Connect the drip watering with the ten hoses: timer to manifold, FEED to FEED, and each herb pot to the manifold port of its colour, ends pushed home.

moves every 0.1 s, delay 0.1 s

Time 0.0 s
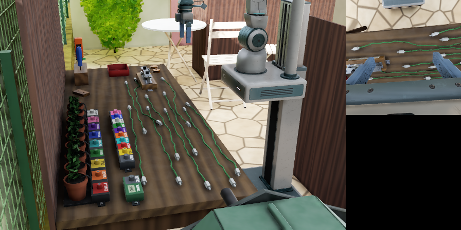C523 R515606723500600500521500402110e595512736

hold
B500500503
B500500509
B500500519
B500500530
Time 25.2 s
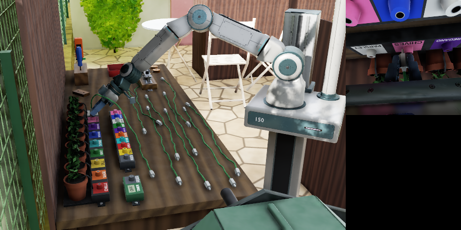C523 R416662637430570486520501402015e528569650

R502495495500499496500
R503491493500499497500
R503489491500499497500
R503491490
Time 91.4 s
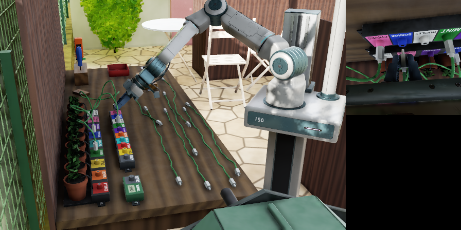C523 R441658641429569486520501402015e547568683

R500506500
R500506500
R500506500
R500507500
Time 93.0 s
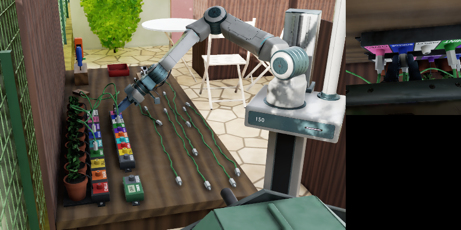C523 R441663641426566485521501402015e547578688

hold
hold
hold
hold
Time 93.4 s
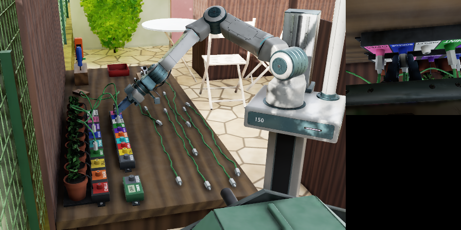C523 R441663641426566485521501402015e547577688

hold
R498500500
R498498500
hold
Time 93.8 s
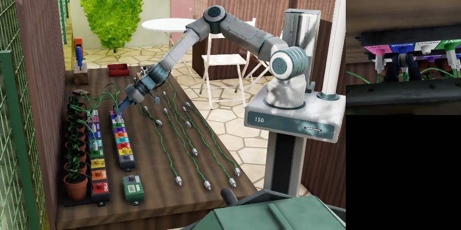C523 R441663641426566485521501402015e547577688

hold
R500500500500500500500
hold
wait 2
R500500500500500500514
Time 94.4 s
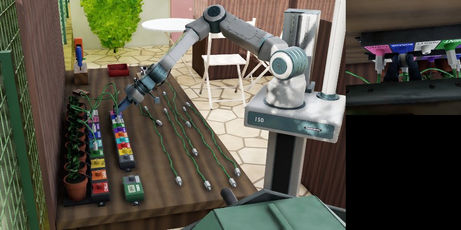C523 R441663641427566485521501402015e547576688

hold
hold
hold
R501498500
R504494501
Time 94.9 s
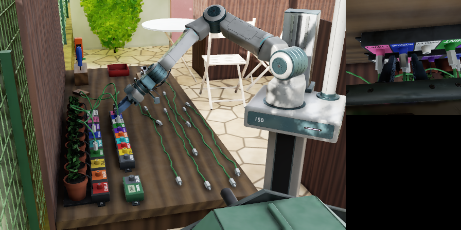C523 R441663641427566485521501402029e547576688

R506491501
R507491502
R508492502
R509493502500500498500
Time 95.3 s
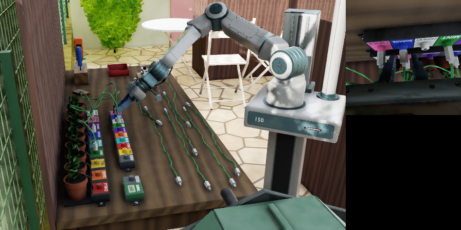C523 R443660641427566485521501402029e549573688

R509494502501500496500
R507496500502500495500
R505498501502500494500
R504500501501500494500
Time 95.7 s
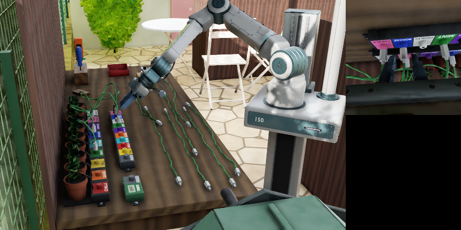C523 R447657642430570486521501402029e550565684

R503499500501500494500e495476472
R505501500502500493500e493476466
R506501500502500492500e492475460
R502497501502501494500e495481468
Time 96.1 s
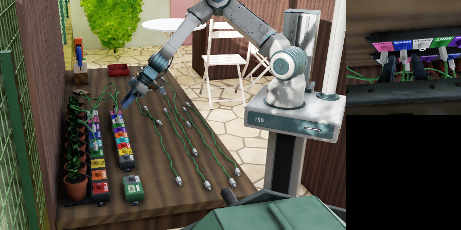C523 R449657642437576487521501402029e548554672

R501493503502501492500
R507495503503501487500
R511496504503501484500
R511496500504501481500
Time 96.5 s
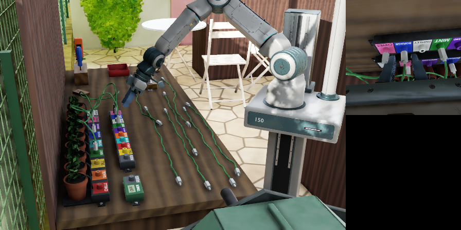C523 R450656644447584491520501402029e548554671

R513496502504502478500
R515495505504504475500
R516495505505505474500
R516495504504505475500
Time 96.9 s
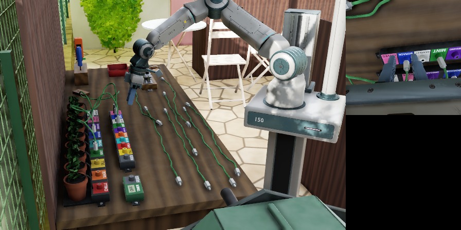C523 R456654645476597497517501401029e545559673

R516496506504507475500
R517496507503509475500e479524488
R517497506502510476500e479528490
R516498507501511477500e481532492
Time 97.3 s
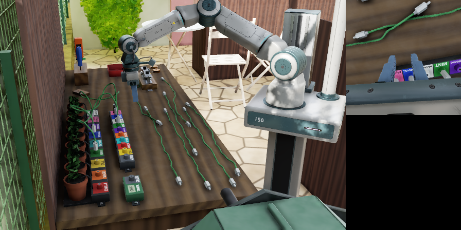C523 R463651646513599501507500400029e536567667

R515499507500512477500e482536492
R515501506499514478500
R514503505498516480500
R513504504498519482500
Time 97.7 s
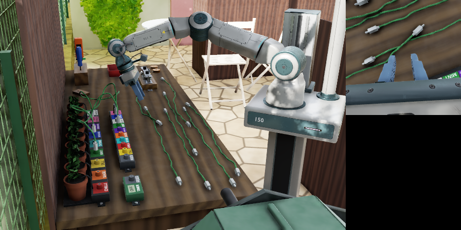C523 R469651649544590495488500401029e529581664

R511504503497520484500
R509505503496521487500
R508506502495523489500
R507507501495524492500
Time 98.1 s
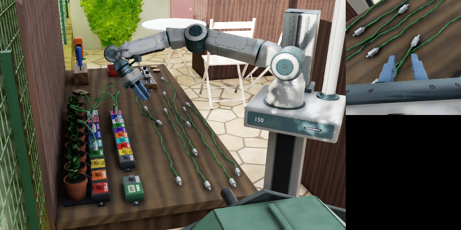C523 R474653650559577475460501408029e526592664

R506507500496524494500e514510530
R505508499497525496500e520510538
R504509498497525497500e524511540
R503509498498520499500e521508533
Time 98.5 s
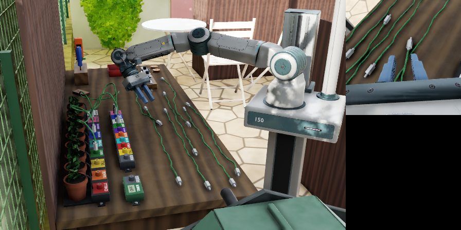C523 R476656650552569449430501428029e531597676

R502510497499513500500e518507523
R501507497500507500500e509505512
hold
hold
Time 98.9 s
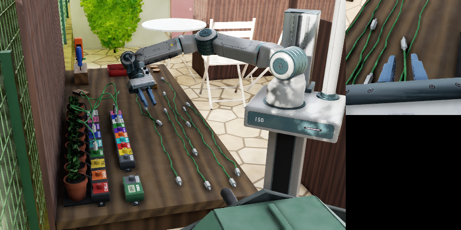C523 R477660649541567438416500445029e539600686

hold
R507504490500499501495e507505508
R514508480e510507513
R517512475
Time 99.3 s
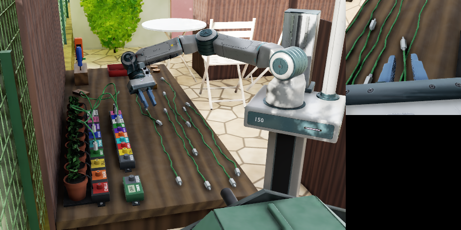C523 R478661647541567438416500445024e540601687

R516514476
R514517479
R510516485
R506514491
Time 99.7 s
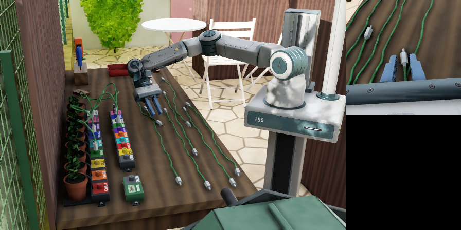C523 R485667637541567438417500445024e543603691

R504511495
R504506499
R505502502
R505500504
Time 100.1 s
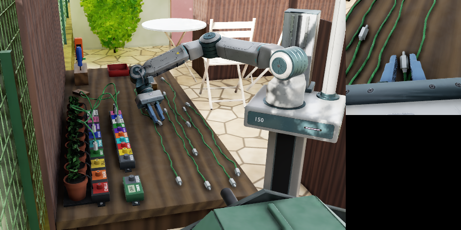C523 R487672635541567438417500445024e544605692

R505501504
R503502502
R501504501
R500504500
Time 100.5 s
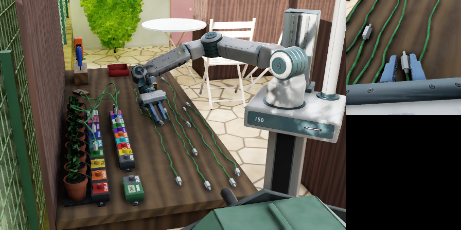C523 R489672636541567438417500445024e546605694

R500503500
hold
hold
R500500500500500500476
